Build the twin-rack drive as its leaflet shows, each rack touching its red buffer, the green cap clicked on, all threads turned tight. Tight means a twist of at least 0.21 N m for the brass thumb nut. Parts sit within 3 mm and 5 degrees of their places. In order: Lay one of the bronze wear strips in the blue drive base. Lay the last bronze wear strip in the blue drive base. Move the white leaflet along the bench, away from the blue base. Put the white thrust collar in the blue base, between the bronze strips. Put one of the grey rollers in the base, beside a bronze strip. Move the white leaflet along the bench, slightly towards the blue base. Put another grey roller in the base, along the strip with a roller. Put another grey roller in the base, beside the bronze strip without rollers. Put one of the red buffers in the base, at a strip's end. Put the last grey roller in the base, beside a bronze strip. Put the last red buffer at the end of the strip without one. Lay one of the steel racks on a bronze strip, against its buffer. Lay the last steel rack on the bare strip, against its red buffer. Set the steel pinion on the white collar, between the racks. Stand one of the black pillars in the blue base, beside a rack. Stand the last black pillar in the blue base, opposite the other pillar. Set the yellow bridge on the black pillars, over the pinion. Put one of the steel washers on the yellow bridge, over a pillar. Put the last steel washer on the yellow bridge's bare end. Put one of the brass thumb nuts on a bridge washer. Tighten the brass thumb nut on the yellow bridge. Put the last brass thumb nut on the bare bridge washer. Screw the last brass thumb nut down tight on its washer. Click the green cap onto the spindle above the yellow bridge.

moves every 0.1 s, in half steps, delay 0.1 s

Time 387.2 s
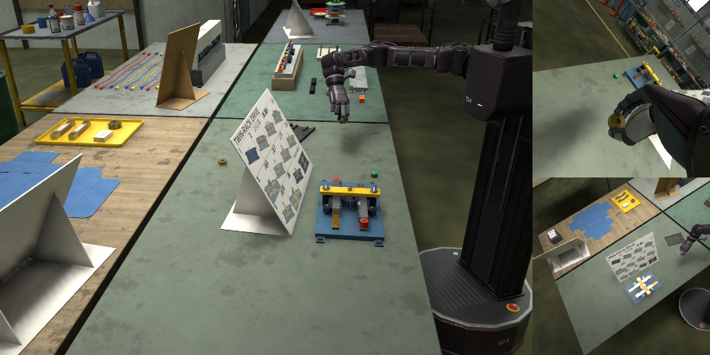C527 R559656653500600500521500402021t512521604i519555605m505555605r492535547l482535543e599618721

B505502518
B504500515
B509500527
Rt502526491r499501500 B516501545
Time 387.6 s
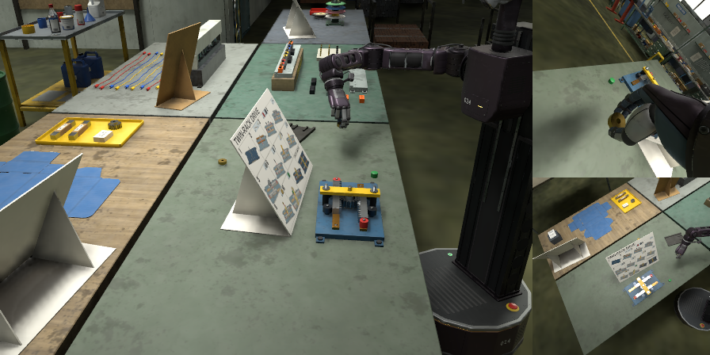C527 R559655644499600500527500404021t512521604i519555605m505555605r492535547l482535543e593617714

B520502556
R496504492501500498500 B520501558
B517501549
B511500534
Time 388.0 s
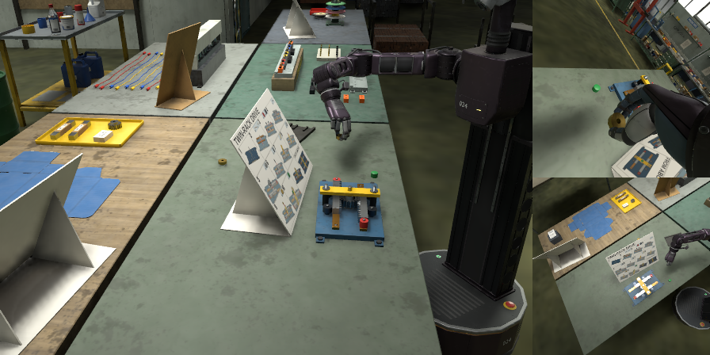C527 R555656617500600500542500409021t512521604i519554605m505555605r491536547l482535543e578618692

B505500517
B505499514
B510498528
B516497546
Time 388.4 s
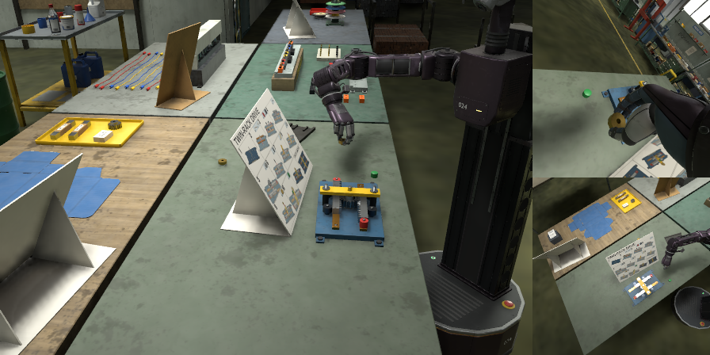C527 R556655608500600500548500412021t512521604i519554605m505555605r491536547l482535543e573618684

B519497556
B520497557
B517498549
B511498534
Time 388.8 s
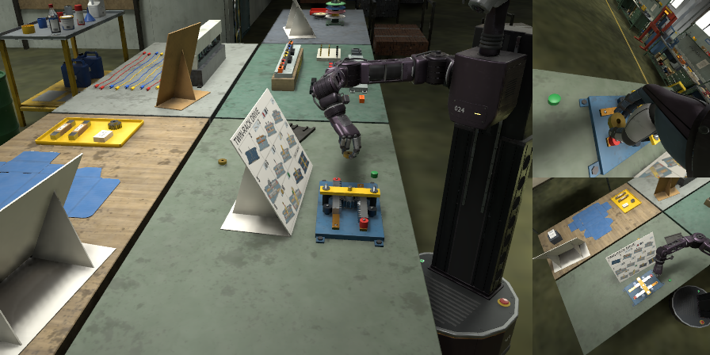C527 R557656583500600500561500421021t512521604i519554605m505555605r491536547l482535543e563618662

B505499516
B504498514
B508496528
B514494546
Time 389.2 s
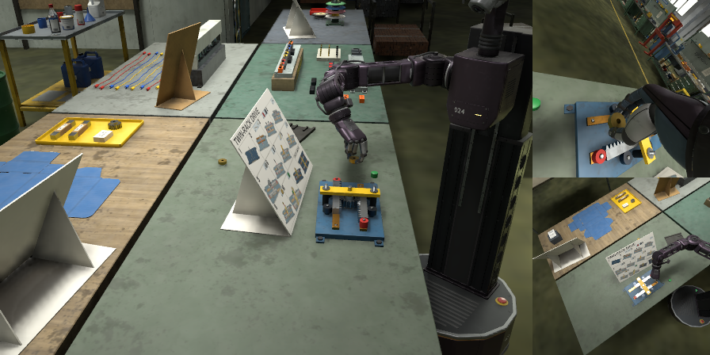C527 R560655575500600500566500425021t512521604i519554605m505555605r491536547l482535543e560618653

B518493557
B519493559
R503498500 B516494551
B511495536
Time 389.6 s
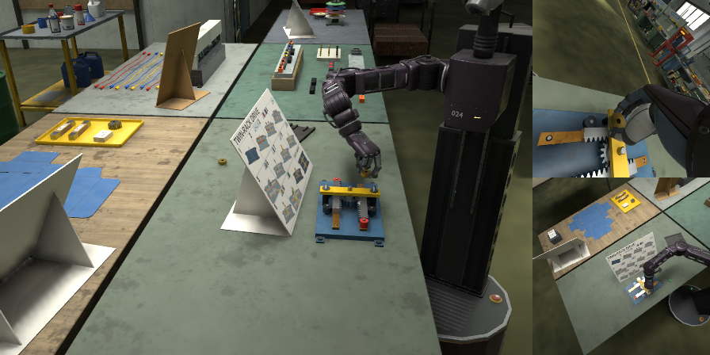C527 R565656554500600500576500435021t512521604i519554605m505555605r491536547l482535543e556618636

B505498516
hold
hold
hold
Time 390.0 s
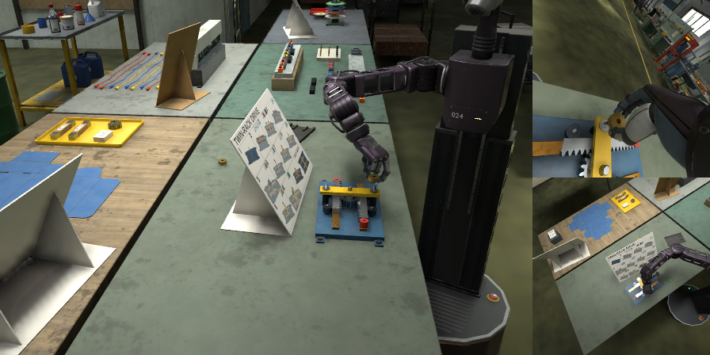C527 R568655549500600500579500439021t512521604i519554605m505555605r491536547l482535543e554617627

hold
R501506498
R504510501
R504512501
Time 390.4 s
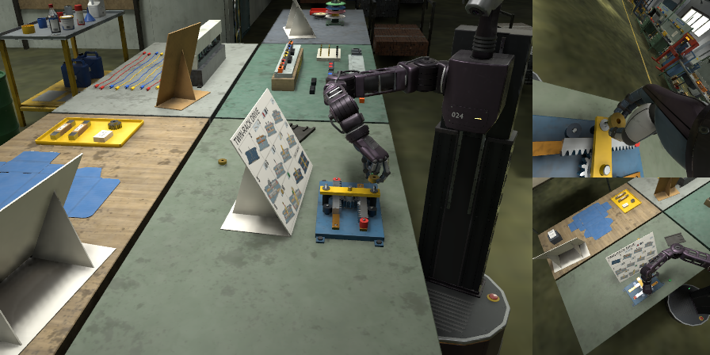C527 R568657549500600500579500439021t512521604i519554605m505555605r491536547l482535543e554618626

R504512501
R503508500
hold
R503498500
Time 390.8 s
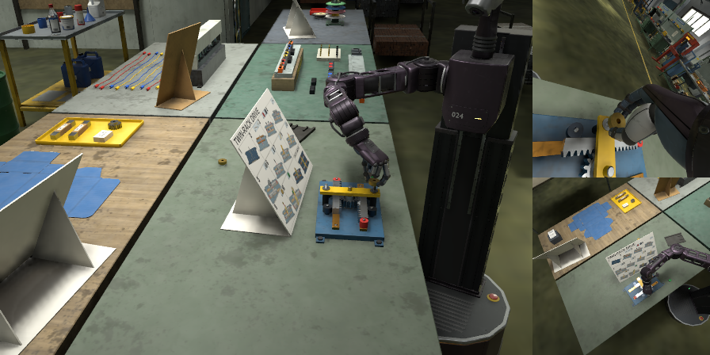C527 R568658549500600500579500439021t512521604i519554605m505555605r491536547l482535543e554619626

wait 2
R504500501
R506500502503500500500
R508502503504500498500
R507502501504500498500
R507504501
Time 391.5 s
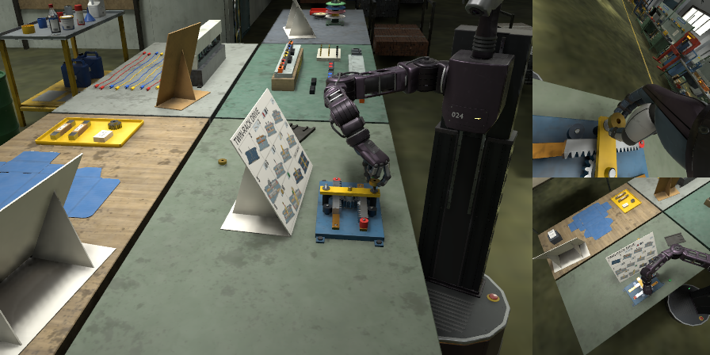C527 R569659549501600502579500439021t512521604i519554605m505555605r491536547l482535543e554619626

R504506501
R503506502
R502506501
hold
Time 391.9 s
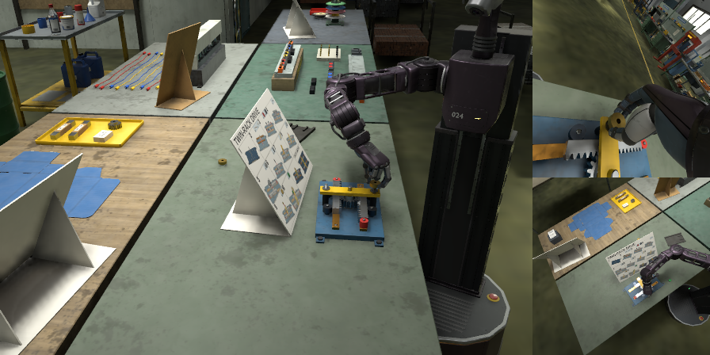C527 R569660549501600502579501439021t512521604i519554605m505555605r491536547l482535543e554620626

hold
hold
R503500500
R503502500
R503504500498500499500
